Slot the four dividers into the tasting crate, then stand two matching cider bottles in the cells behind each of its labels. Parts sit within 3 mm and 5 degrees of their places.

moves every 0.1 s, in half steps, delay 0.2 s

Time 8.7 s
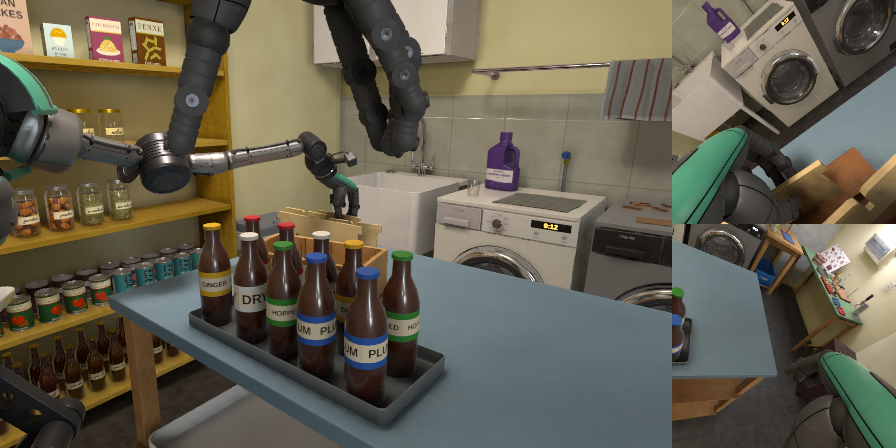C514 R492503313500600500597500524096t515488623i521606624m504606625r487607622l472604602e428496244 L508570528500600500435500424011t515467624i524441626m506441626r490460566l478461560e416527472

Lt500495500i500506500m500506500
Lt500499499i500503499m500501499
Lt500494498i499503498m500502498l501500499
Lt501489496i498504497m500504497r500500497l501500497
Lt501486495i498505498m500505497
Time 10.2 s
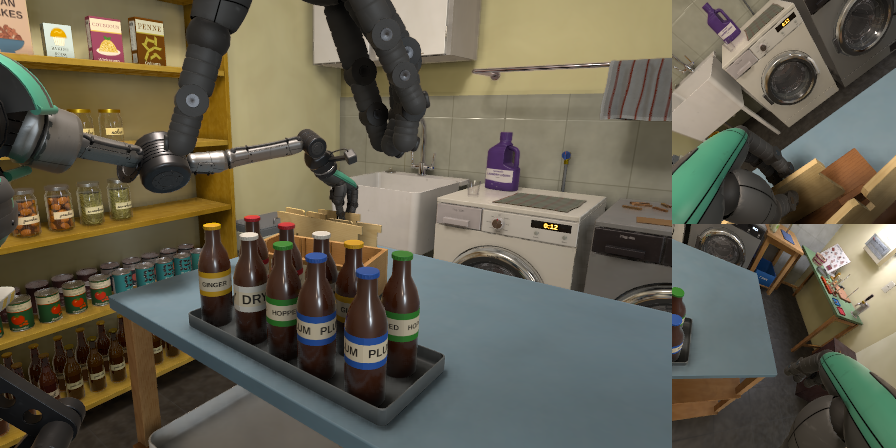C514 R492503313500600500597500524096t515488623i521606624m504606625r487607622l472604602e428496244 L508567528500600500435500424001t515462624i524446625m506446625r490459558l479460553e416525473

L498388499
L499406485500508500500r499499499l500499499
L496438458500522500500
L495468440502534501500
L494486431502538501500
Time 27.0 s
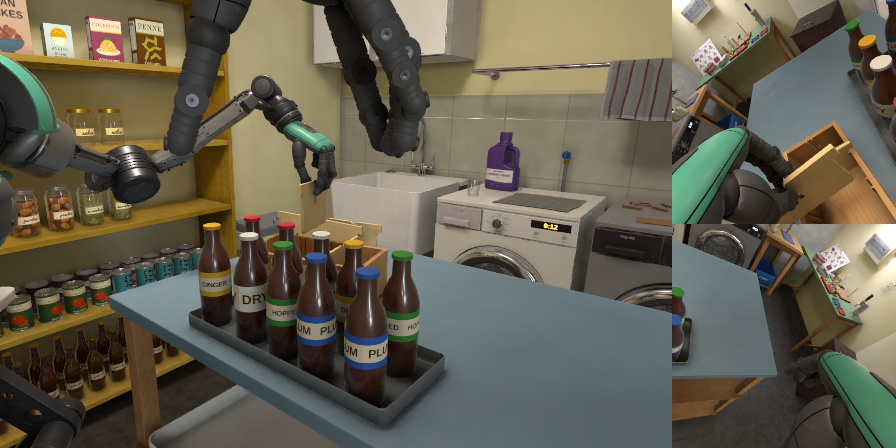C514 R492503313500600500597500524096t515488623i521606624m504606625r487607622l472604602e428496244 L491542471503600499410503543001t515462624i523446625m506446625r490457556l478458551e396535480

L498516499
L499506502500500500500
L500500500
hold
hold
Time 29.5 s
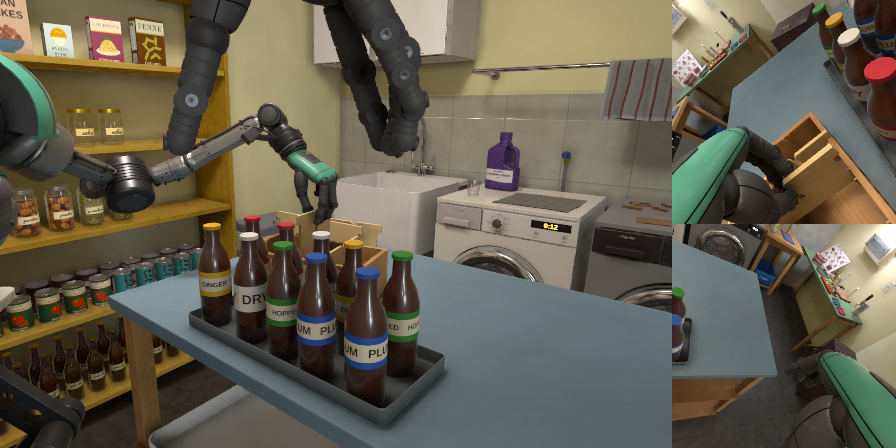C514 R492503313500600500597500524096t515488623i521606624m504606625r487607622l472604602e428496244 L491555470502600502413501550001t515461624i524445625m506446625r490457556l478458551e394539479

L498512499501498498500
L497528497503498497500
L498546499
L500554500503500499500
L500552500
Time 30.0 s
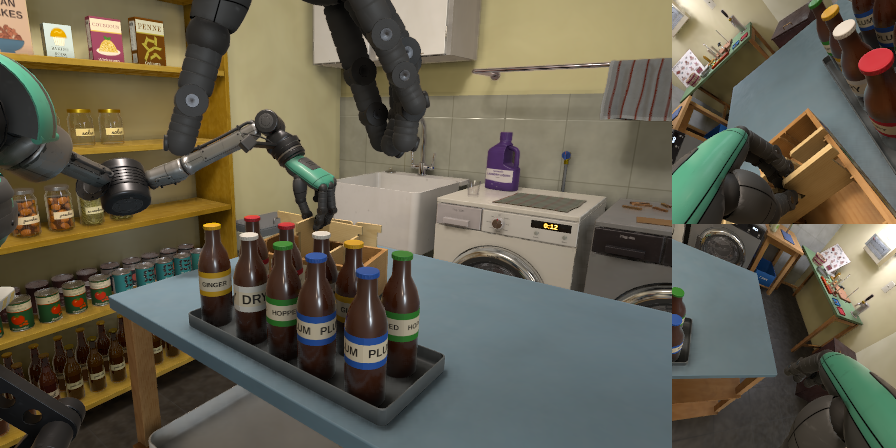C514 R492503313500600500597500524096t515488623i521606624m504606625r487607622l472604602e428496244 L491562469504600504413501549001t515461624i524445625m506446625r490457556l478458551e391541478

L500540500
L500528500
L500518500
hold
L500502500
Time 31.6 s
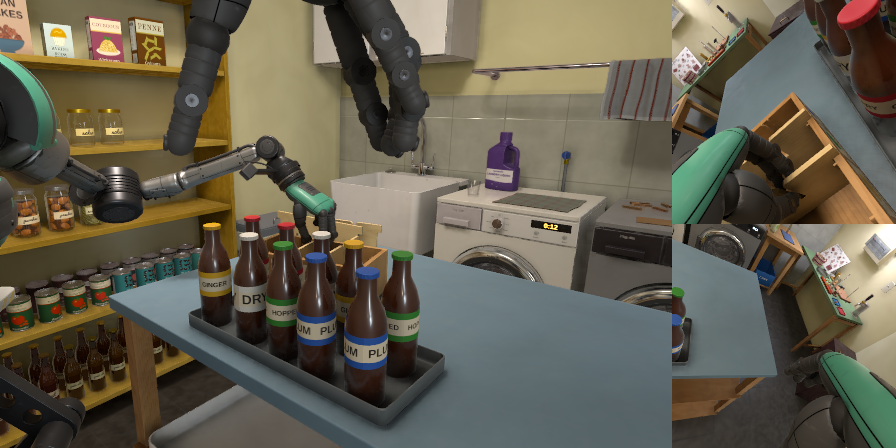C514 R492503313500600500597500524096t515488623i521606624m504606625r487607622l472604602e428496244 L491570469504600504413501549011t515466624i524440625m506440625r490457556l478459551e389544477

Lm500498500r500501504l501502506
L500498500i499499500r500502507
L498488499l500500503
L498478499r500501504l500500502
L500464500
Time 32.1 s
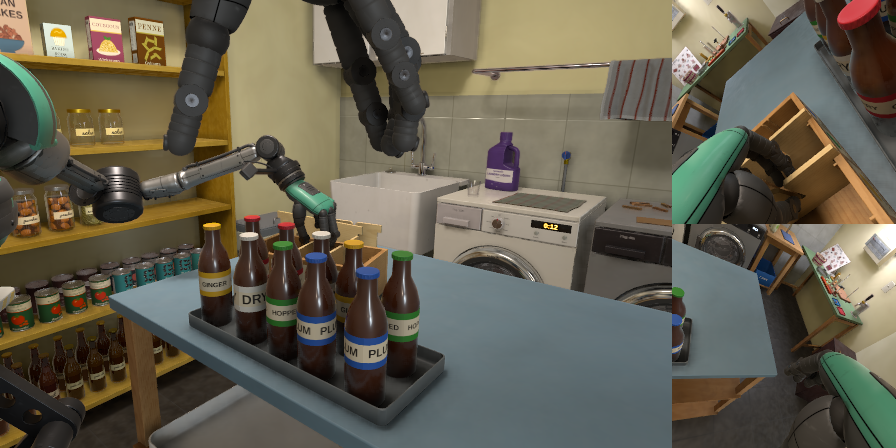C514 R492503313500600500597500524096t515488623i521606624m504606625r487607622l472604602e428496244 L491569469504600504413501549017t515469624i523438625m506437625r490460564l478460558e389543477

L500458500r500500501
L500460500l501500501
L498470499
L500482500
hold
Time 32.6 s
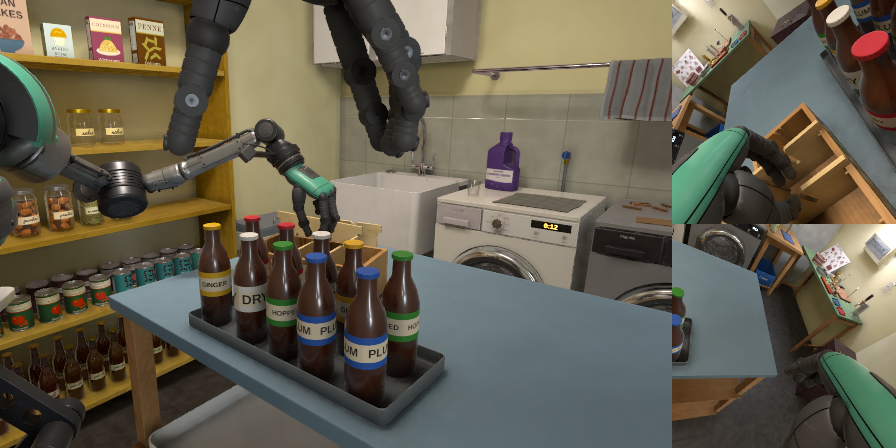C514 R492503313500600500597500524096t515488623i521606624m504606625r487607622l472604602e428496244 L491561469504600504413501549017t515469624i523437625m506437625r490460566l479461559e391541478

L500500500
hold
Lt500501500i500499500m500499500
L502494505500494500500
L508488512498486499500
L516486519498476499500
L521490525498468499500
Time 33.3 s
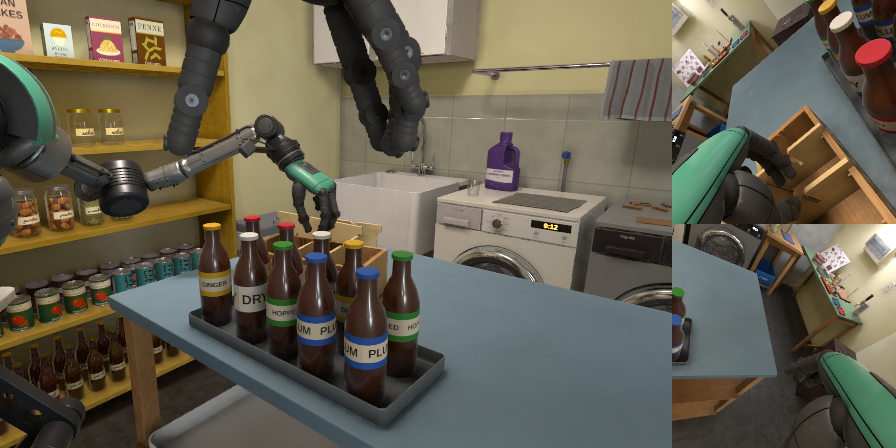C514 R492503313500600500597500524096t515488623i521606624m504606625r487607622l472604602e428496244 L491559470504600504411501546018t515470624i523437625m506436625r490460566l479461559e392540479

L524494528498464499500
L525496531498464499500
L525496531500462500500
L525496531500462500500
L525498531498462499500
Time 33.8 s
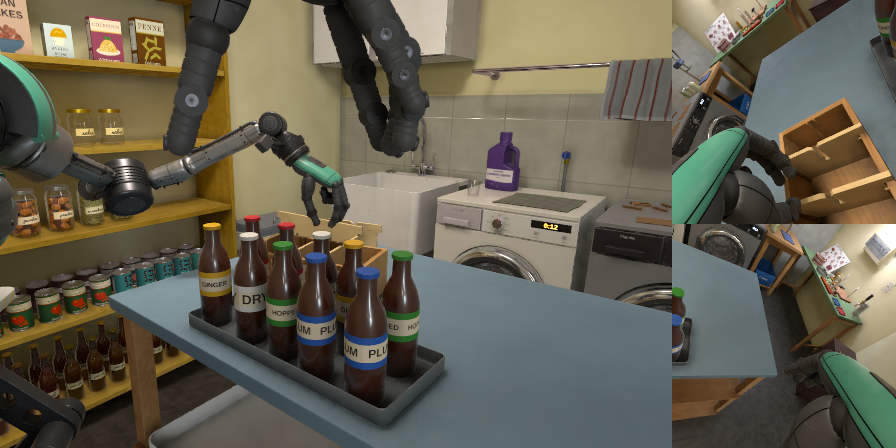C514 R492503313500600500597500524096t515488623i521606624m504606625r487607622l472604602e428496244 L497557477503600503402502519019t515470624i523437625m506436625r490460566l479461559e395539478

L525496531498464499500
L525498531498462499500
L525498531500462500500
L524500528500462500500
L523500530500464500500
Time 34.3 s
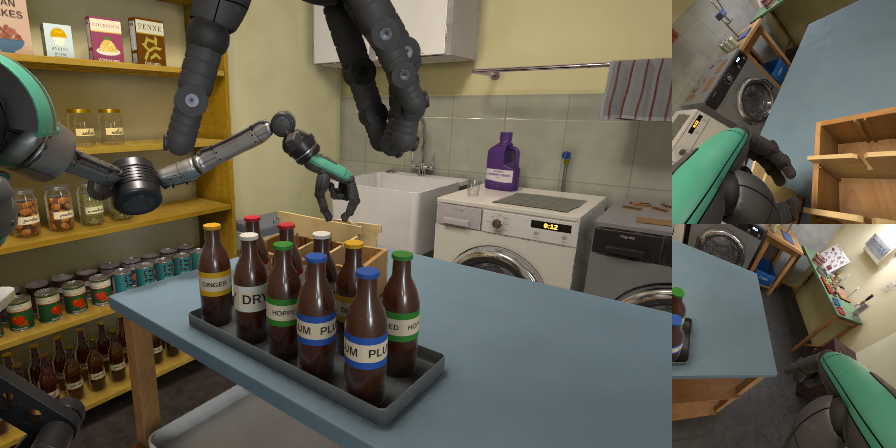C514 R492503313500600500597500524096t515488623i521606624m504606625r487607622l472604602e428496244 L503557485501600503401502484019t515470624i523436625m506436625r490460566l479461559e401539476

L525498531498464499500
L525498531498462499500
L525500531498462499500
L525500531500462500500
L525500531500464500500
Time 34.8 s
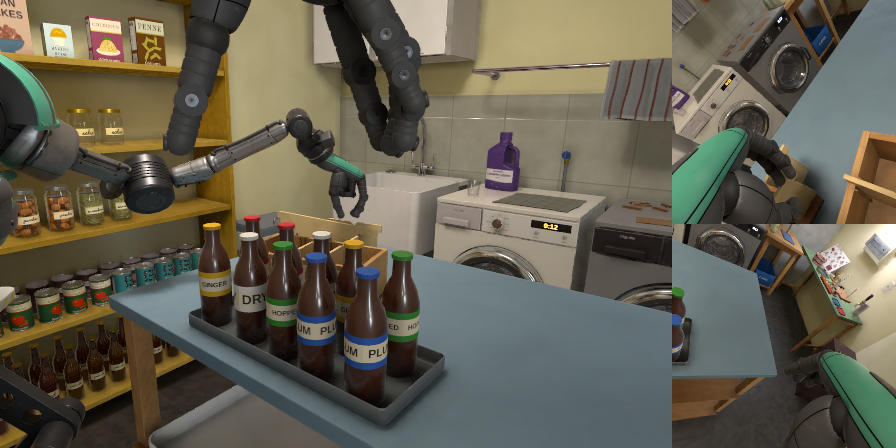C514 R492503313500600500597500524096t515488623i521606624m504606625r487607622l472604602e428496244 L510557493501600502412501452019t515470624i523436625m506436625r490460566l479461559e409536472

L526498529500464500500
L525498531498462499500
L525500531498462499500
L523500530498464499500
L522502527500466500500
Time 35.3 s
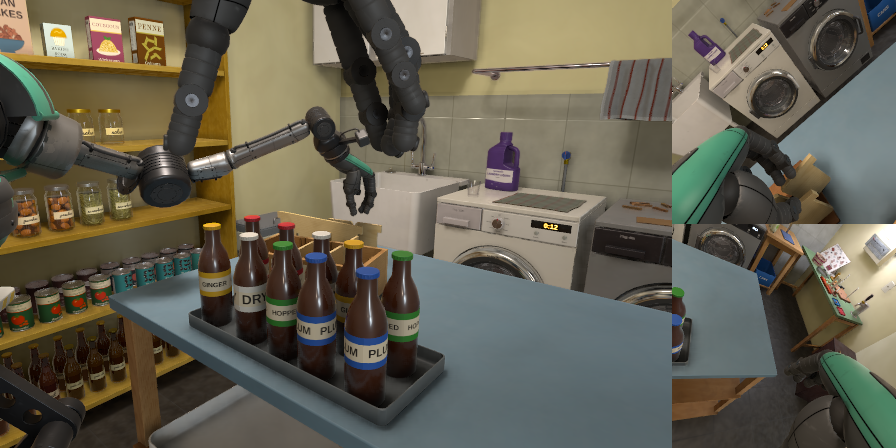C514 R492503313500600500597500524096t515488623i521606624m504606625r487607622l472604602e428496244 L516557501500600500433500426019t515470624i523436625m506436625r490460566l479461559e420530466

L515512518500476500500
L509520510500486500500
hold
L501504503
hold
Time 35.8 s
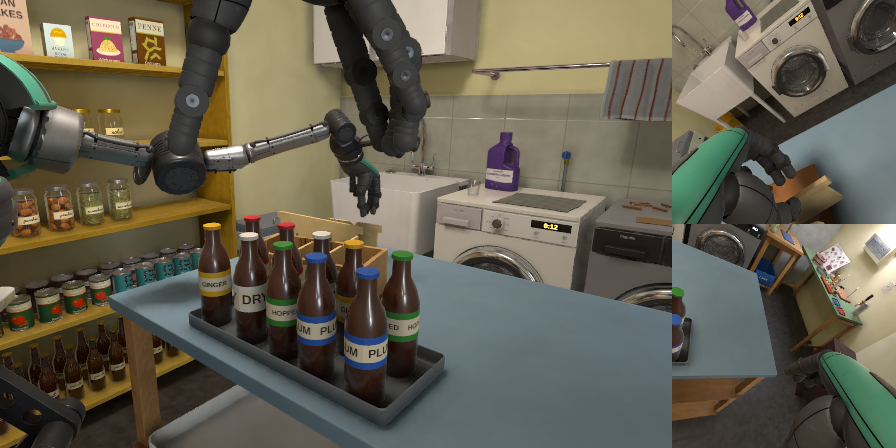C514 R492503313500600500597500524096t515488623i521606624m504606625r487607622l472604602e428496244 L521559506500600499451499413019t515470624i523436625m506436625r490460566l479461559e427525461

hold
L500508500t500498500i500502500m500503500
L499518502502498501500t501497500i500501500m500502500
L501526503t501493498i500503499m500504498r500499498l500500498
L502526501t500501500i501500500m500501500r499500500l500501500
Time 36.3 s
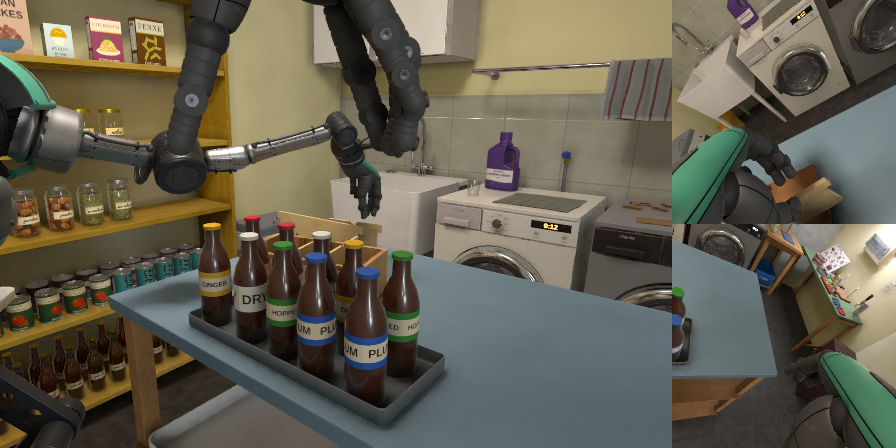C514 R492503313500600500597500524096t515488623i521606624m504606625r487607622l472604602e428496244 L521561506500600500451500413017t515469624i523437625m506437625r490460566l479461559e427525461

L501526498t500497499i500502499m500502499l500501500
L501524498t500495499i499503499m500503499r500500498l500500498
L500522500t500501501i500501501m500500501r500500501l500500501
L500520500t500502501i500499501m500500501r500500501l500500501
L500514500t500498500i500501500m500501500r500500499l501500500
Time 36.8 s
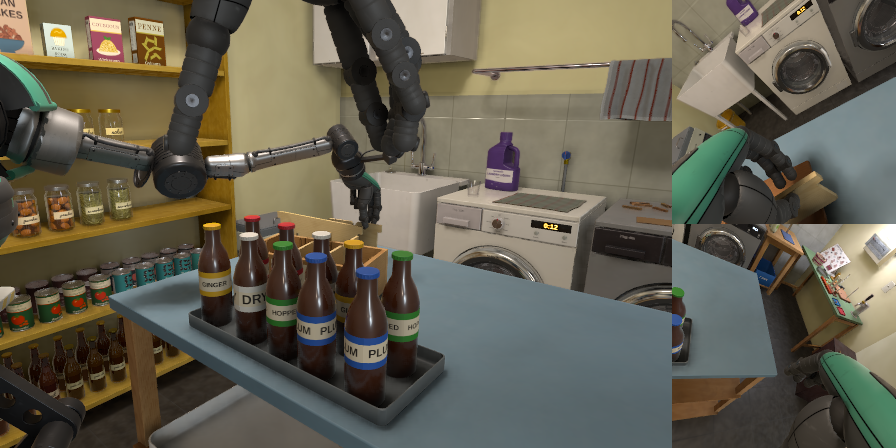C514 R492503313500600500597500524096t515488623i521606624m504606625r487607622l472604602e428496244 L521567506500600500452500413008t515463623i523440624m506441624r490460564l479461558e427527460

Lt500502501i500499500m500499500r500500501l500500501
hold
Li500499501l500500501
L497498501
hold
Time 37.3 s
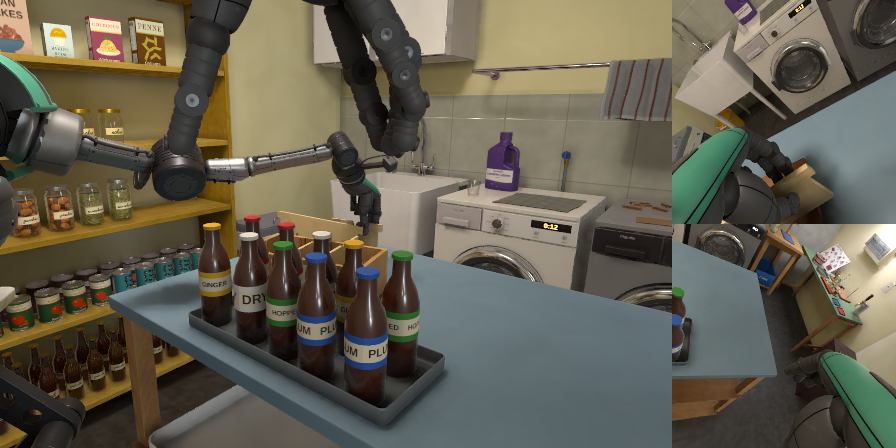C514 R492503313500600500597500524096t515488623i521606624m504606625r487607622l472604602e428496244 L521570506500600500451500413013t515467625i523439625m506440625r490460566l478461560e427528460

hold
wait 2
Lt500494499i500507499m500505500
hold
Lt500494500m500505500
Lt500496500i500505500m500505500
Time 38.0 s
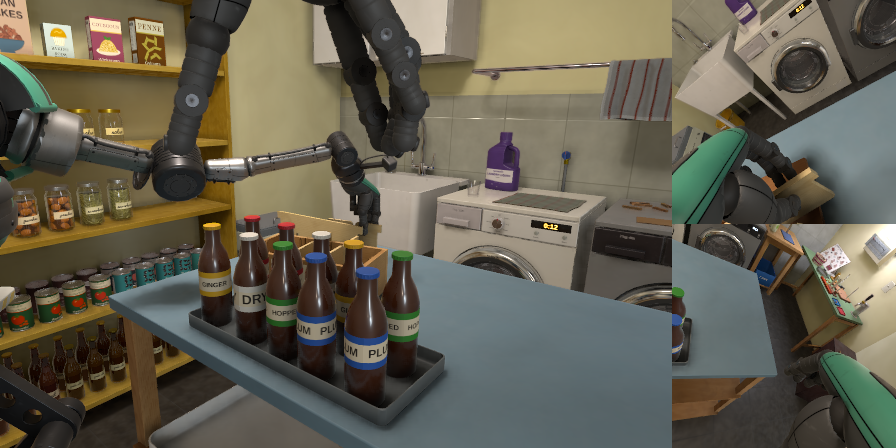C514 R492503313500600500597500524096t515488623i521606624m504606625r487607622l472604602e428496244 L521570506500600500452500413005t515463624i523444625m507443625r490460566l479461560e427528460

Lt500502500i500499500m500505500
Lt500497498i500501499m500502499r500500499
Lt501491497i499503498m499502498r500499498l500499498
Lt501485495i499506498m499502497r500500497l501500497
Lt501487496m499504498r500500497l501499497
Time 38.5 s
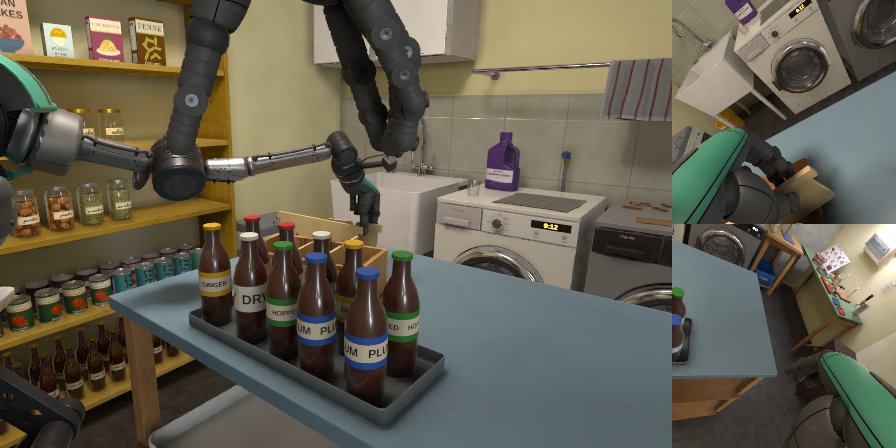C514 R492503313500600500597500524096t515488623i521606624m504606625r487607622l472604602e428496244 L521570506500600500452500413003t515463624i524445625m507446625r490460566l478461559e427528460

Lt501489497r500500497l501499497
Lm500506498r500500497
Lr500500497l500500498
Lr500500497l500500498
L500490500t502486495i498507497m499507496l500500498
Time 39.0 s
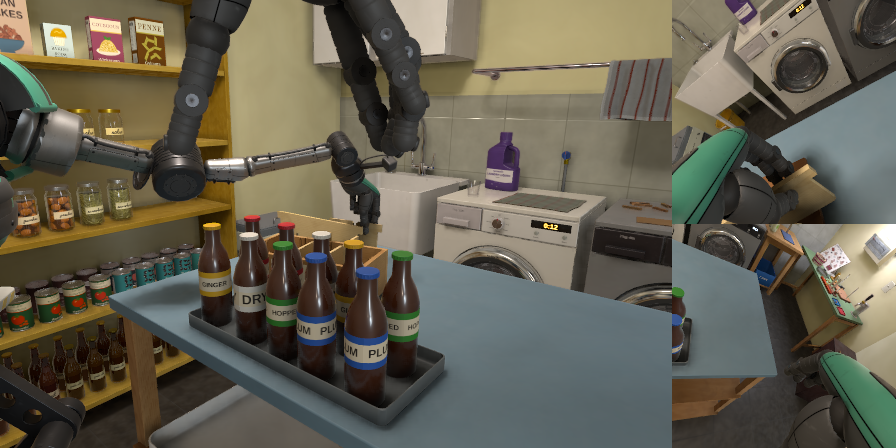C514 R492503313500600500597500524096t515488623i521606624m504606625r487607622l472604602e428496244 L521570506500600500452500413001t515461624i524445625m506445625r490460561l479460555e427528460

L500472500t502485494i498508497r500499497l500499498
L500444500t502484494i498509497m499508496l500499498
L500414500r500499498l500499498
L498394499
L497386497500502500500e507448511
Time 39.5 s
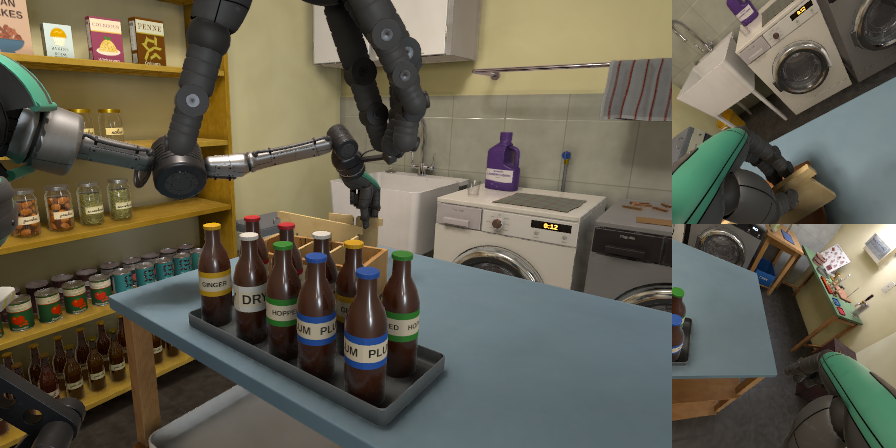C514 R492503313500600500597500524096t515488623i521606624m504606625r487607622l472604602e428496244 L521559506500600500452500412001t515461624i524446625m506445625r490459557l478459552e428524461

L488404491500510500500r499499499e493470519
L473438481500524500500
L462472471500534500500
L456488469500538500500
L454494468500540500500
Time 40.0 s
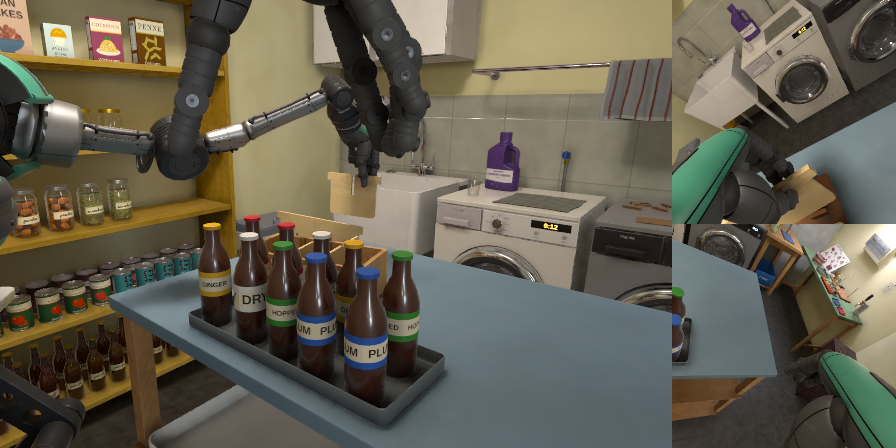C514 R492503313500600500597500524096t515488623i521606624m504606625r487607622l472604602e428496244 L516539503500600501439501420001t515461624i524446626m506445625r490458556l478459551e423522467

L455496466501540498500
L458498465500540500500
L457500467500540500500
L457502467500540500500
L457502467500540500500
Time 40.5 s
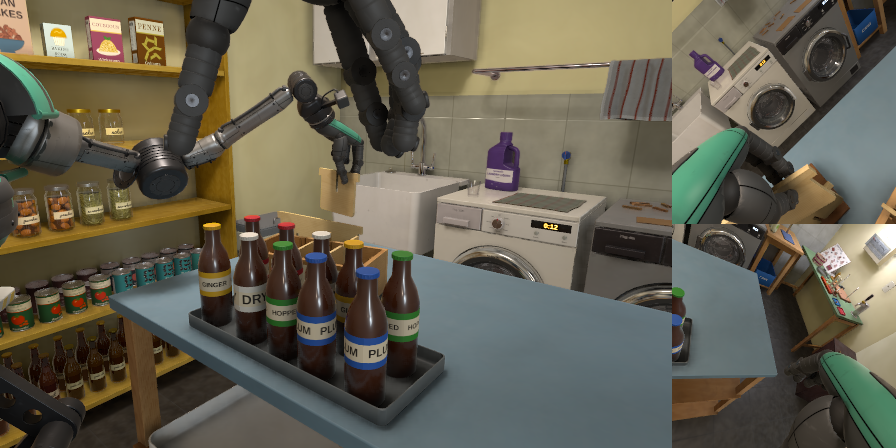C514 R492503313500600500597500524096t515488623i521606624m504606625r487607622l472604602e428496244 L505538494502600501416502446001t515461624i524446626m506445625r490458556l478459551e410531474

L457502467500540500500
L457500467500540500500
L457500467500540500500
L457500467500540500500
L457500467500540500500
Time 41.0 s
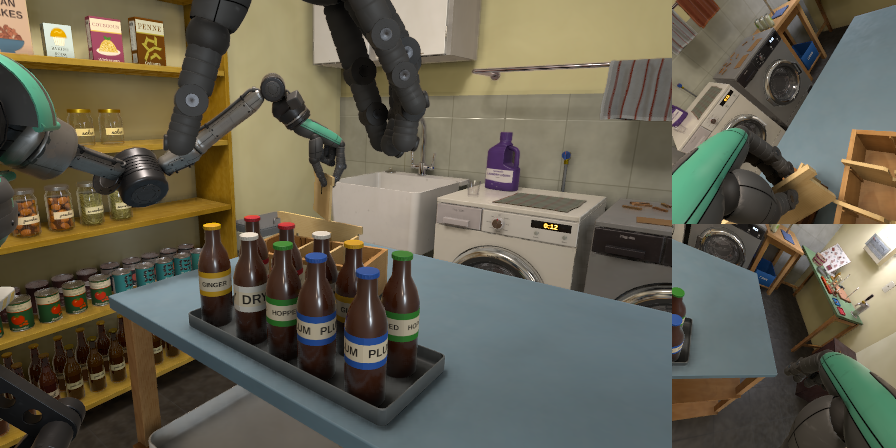C514 R492503313500600500597500524096t515488623i521606624m504606625r487607622l472604602e428496244 L495538486502600502403503476001t515461624i524446626m506445625r490458556l478459551e398536479

L459500468500538500500
L459500468500538500500
L459500468500540500500t501485494i498510496r500499499
L457500467500540500500
L456500469500538500500
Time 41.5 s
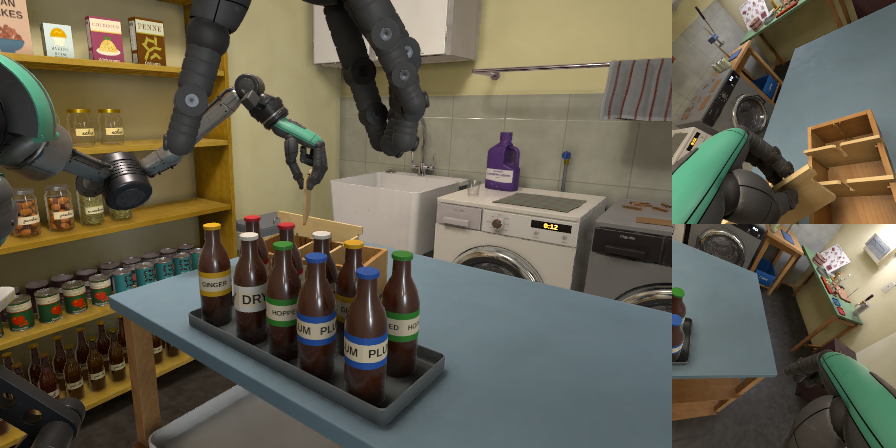C514 R492503313500600500597500524096t515488623i521606624m504606625r487607622l472604602e428496244 L483538477504600501401503515001t515461624i524446625m506445625r490458556l478459551e389537481

L458508469500536500500
L464522472500534500500
L474532479500526500500
L487532489500514500500
L495524496
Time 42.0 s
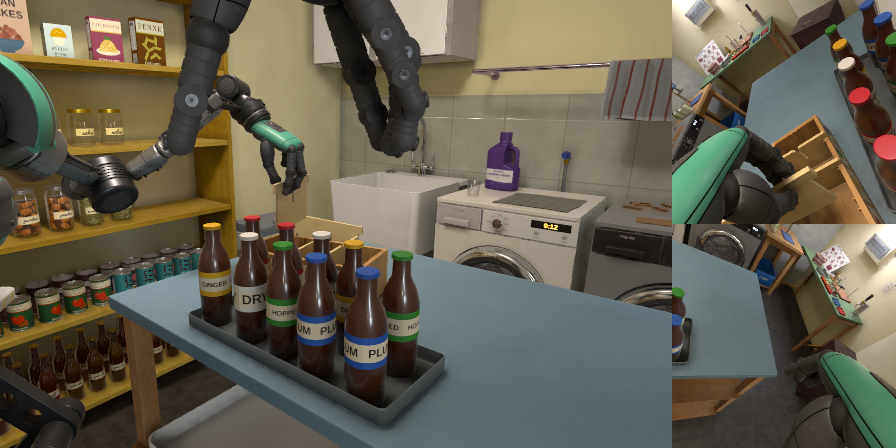C514 R492503313500600500597500524096t515488623i521606624m504606625r487607622l472604602e428496244 L473542469505600501410504544001t515462624i524447625m506445625r490457556l478459551e381540481

L498514499
hold
hold
hold
L500500500
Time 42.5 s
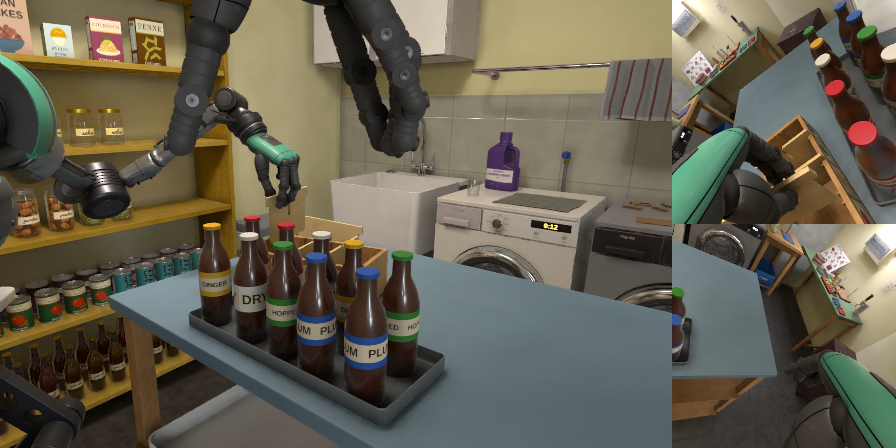C514 R492503313500600500597500524096t515488623i521606624m504606625r487607622l472604602e428496244 L473546469505600500411504546001t515462624i524447625m506445625r490457556l478459551e379542480

L498506499501496496500
L496510499502494494500e479504499
L495510496502494494500
L496508499502494494500
L496510499502494494500
L498512499
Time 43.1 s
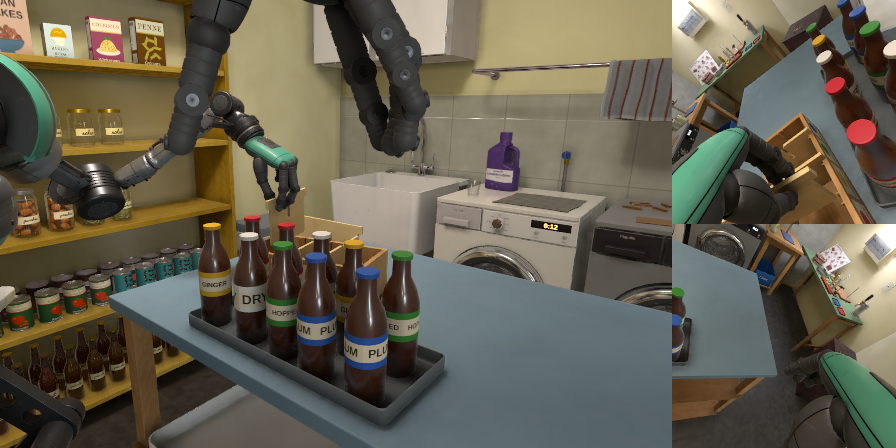C514 R492503313500600500597500524096t515488623i521606624m504606625r487607622l472604602e428495244 L472548469508600502410507542001t515462624i524447625m506445625r490457556l478459551e375543480

L501512498
L501510498
L500510500
L498508499
L498508499499500502500
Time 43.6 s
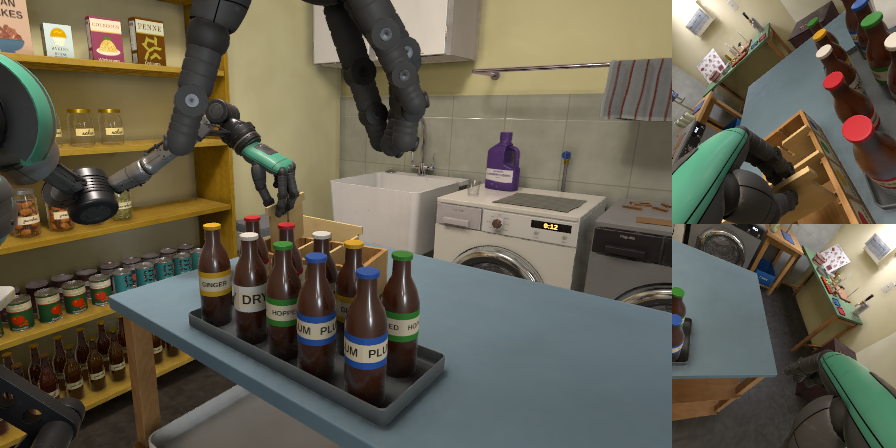C514 R492503313500600500597500524096t515488623i521606624m504606625r487607622l472604602e428495244 L472551468510599503409508540001t515462624i524447625m506445625r490457556l478459551e374545479

L500506500497500503500
L501506503495500502500
L503506503493500502500
L502508505495500502500t503484495i497510496
L502506505495500502500
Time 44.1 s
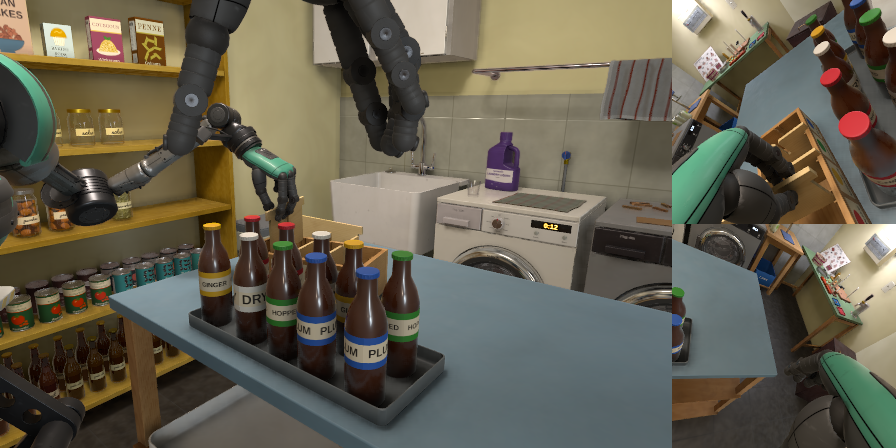C514 R492503313500600500597500524096t515488623i521606624m504606625r487607622l472604602e428495244 L472553469508600500409508540001t515462624i524447625m506445625r490457556l478459551e374546478

L502506505
L501504503497500501500
hold
L500498500
hold
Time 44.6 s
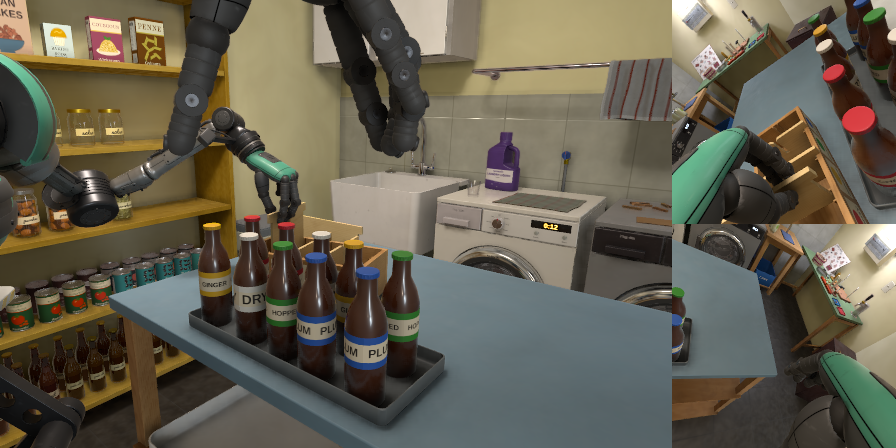C514 R492503313500600500597500524096t515488623i521606624m504606625r487607622l472604602e428495244 L472554469507600497409508540001t515462624i523447625m506446625r490457556l478459551e374546478

L500502500
L498514499
L498530499500502500500
L500546500
L502554501
L500550500
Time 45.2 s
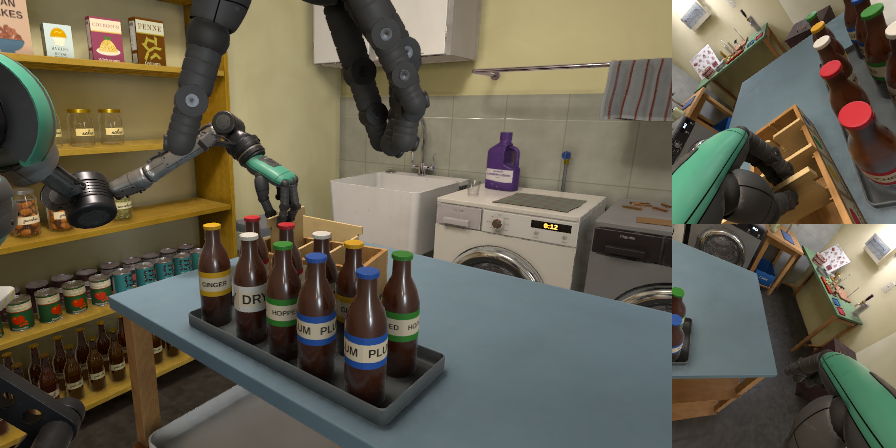C514 R492503313500600500597500524096t515488623i521606624m504606625r487607622l472604602e428495244 L472559469507600496409507541001t515462625i523447625m506446625r490457556l478459551e373548477

L500540500
L500526500
L500516500
L500506500502500501500
hold
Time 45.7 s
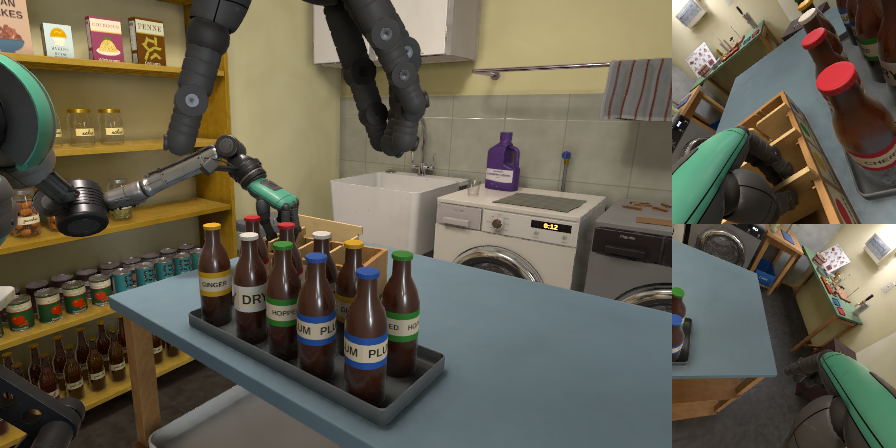C514 R492503313500600500597500524096t515488623i521606624m504606625r487607622l472604602e428495244 L472569469506600496409507541001t515462625i523447625m506446625r490457556l478459551e370551475

hold
Lt502489496i498506497m500505498
Lt500497499i500502499m500501499
Lt500501500i500499500m500499500
Lt500501500i500499500m500498500
Lt500502500i500498500m500498500
Lt500502500i500498500m500498500
Lt500507500i500492500m500494500r500501502l500501502
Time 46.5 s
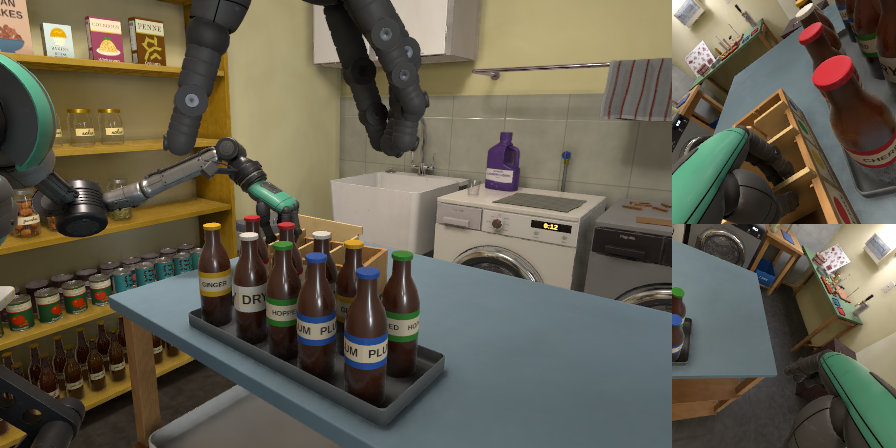C514 R492503313500600500597500524096t515488623i521606624m504606625r487607622l472604602e428495244 L472570470506600497409507541005t514464625i523445625m506443625r490457556l478459551e371550475

Lt501505500i500493500r501503503l501503503
Lr500502506l501502505
Lr500501504
L500496500m501499500r500500503
L500488500r500500502l500500502
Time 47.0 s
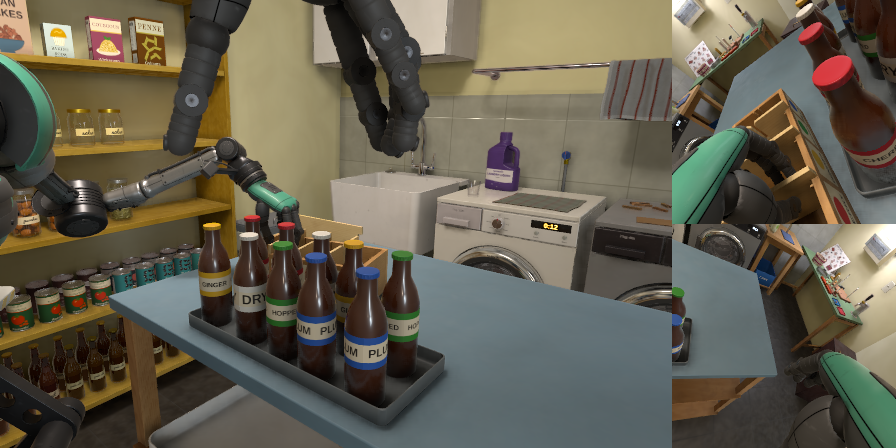C514 R492503313500600500597500524096t515488623i521606624m504606625r487607622l472604602e428495244 L472570470506600497409507541017t515469625i523437625m506437625r490460561l479461555e371550475

L498474499r500500502
L498462499r500500502l500500502
L500458500r500500502
L500462500r500500502l501500502
L500472500r500500502
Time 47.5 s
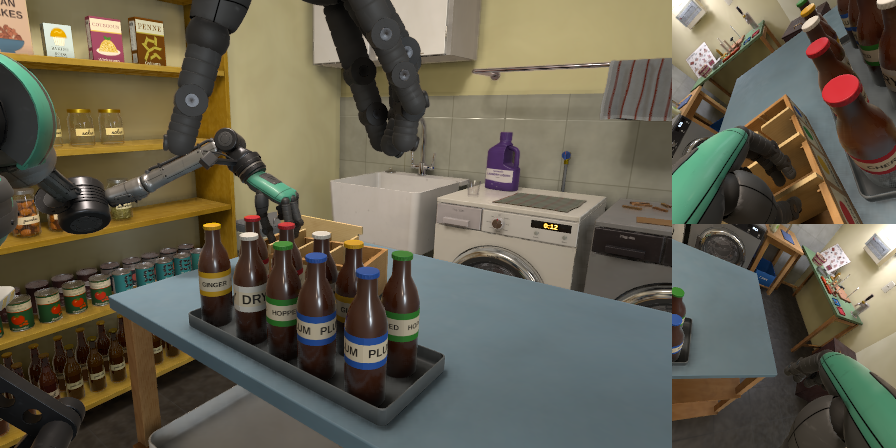C514 R492503313500600500597500524096t515488623i521606624m504606625r487607622l472604602e428495244 L472563469506600497409507541018t515469625i523437625m507437625r490460564l478461558e372548476

L500486500
hold
hold
L501496509500494500500t500501500i500499500m500499500
L503492520499486502500
L508490535497474501500
